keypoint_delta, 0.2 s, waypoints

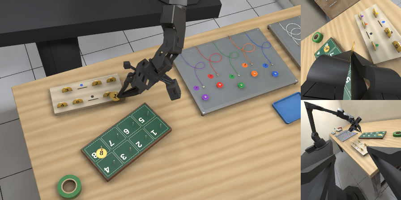R -431 773 673, 98 20 -5, -7 10 -99, 66. L -36 867 560, -64 71 -29, 16 50 85, 1. Camera 960, 4 84 53, 100 -5 0

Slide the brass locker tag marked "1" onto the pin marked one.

R500500500500500500500500500 L519504492490488494489490504
